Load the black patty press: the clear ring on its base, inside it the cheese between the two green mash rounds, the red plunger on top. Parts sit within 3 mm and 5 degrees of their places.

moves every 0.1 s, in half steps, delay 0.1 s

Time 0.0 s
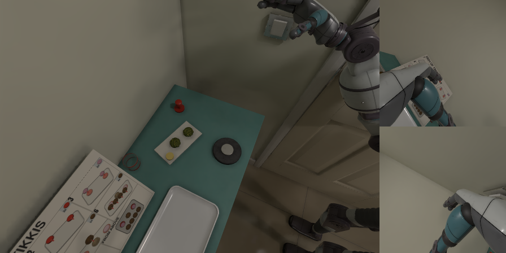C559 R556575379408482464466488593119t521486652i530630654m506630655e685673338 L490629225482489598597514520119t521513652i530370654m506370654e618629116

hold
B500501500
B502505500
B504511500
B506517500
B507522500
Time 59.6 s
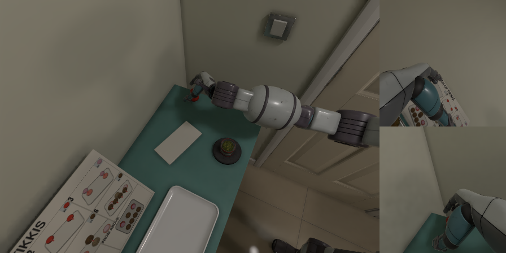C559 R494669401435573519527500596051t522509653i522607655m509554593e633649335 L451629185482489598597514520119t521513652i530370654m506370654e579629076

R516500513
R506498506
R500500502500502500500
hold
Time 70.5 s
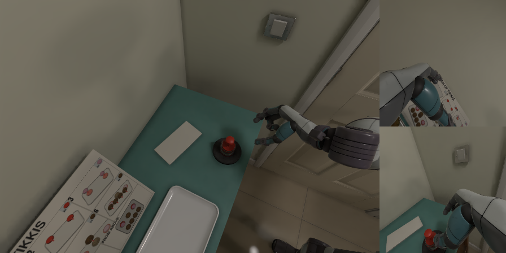C559 R551644331433574507511500599040t522516653i521599654m509554592e683659327 L451629185482489598597514520119t521513652i530370654m506370654e579629076

hold
hold
hold
hold
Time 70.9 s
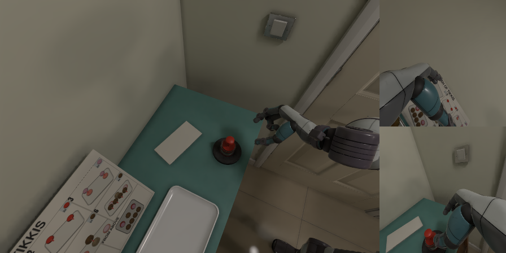C559 R551644331433574507511500599040t522516653i521599654m509554592e683659327 L451629185482489598597514520119t521513652i530370654m506370654e579629076

hold
hold
hold
hold
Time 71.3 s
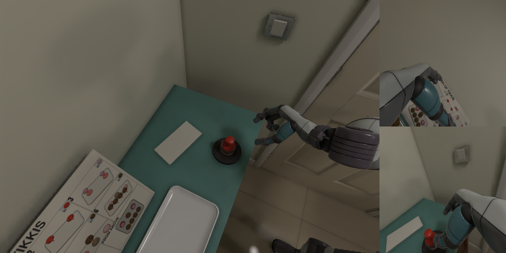C559 R551644331433574507511500599040t522516653i521599654m509554592e683659327 L451629185482489598597514520119t521513652i530370654m506370654e579629076

done
